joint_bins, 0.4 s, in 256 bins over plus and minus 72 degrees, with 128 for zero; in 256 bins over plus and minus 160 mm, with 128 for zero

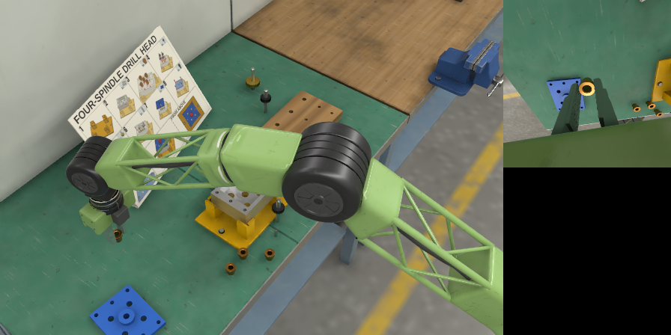R joints -13 52 61 0 66 18, 1051 226 136, 1 0 -100, -9 -100 0, 23. Torso joints 572. Base. Camera 426 695 1202, 33 -57 -75, -86 -51 0

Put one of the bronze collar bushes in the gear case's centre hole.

137 117 152 128 116 118 32 128 128 128 128
